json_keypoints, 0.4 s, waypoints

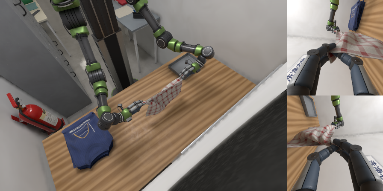R 662 -164 330, 0 100 0, 0 0 100, 0, tips 0 0 142, 12 3 147, -12 3 148. L 660 171 330, 1 -100 0, 0 0 -100, 0, tips 0 -1 141, 12 -6 147, -12 -4 147. Base. Camera 1013 -329 1049, -46 25 -85, 58 81 -8
{"right": {"points": [661.9, -284.4, 329.4, 661.6, -164.3, 319.9, 661.6, -164.4, 339.9], "thumb": [0.0, 0.3, 142.3], "index": [11.5, 2.9, 147.0], "middle": [-11.5, 2.6, 148.4]}, "left": {"points": [659.2, 290.9, 330.0, 660.2, 170.9, 320.1, 660.1, 170.9, 340.1], "thumb": [0.0, -1.0, 141.4], "index": [11.5, -5.8, 147.4], "middle": [-11.5, -4.2, 147.2]}, "base": [0.0, 0.0, 0.000]}

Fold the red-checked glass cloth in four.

{"right": {"points": [661.7, -284.5, 329.4, 661.5, -164.5, 320.0, 661.4, -164.6, 340.0], "thumb": [0.0, 23.5, 126.7], "index": [11.5, -21.8, 132.3], "middle": [-11.5, -22.4, 132.6]}, "left": {"points": [659.3, 291.1, 329.9, 660.2, 171.0, 319.9, 660.2, 171.1, 340.3], "thumb": [0.0, -22.9, 126.4], "index": [11.5, 20.1, 132.3], "middle": [-11.5, 19.4, 133.0]}, "base": [-0.1, -0.1, 0.000]}
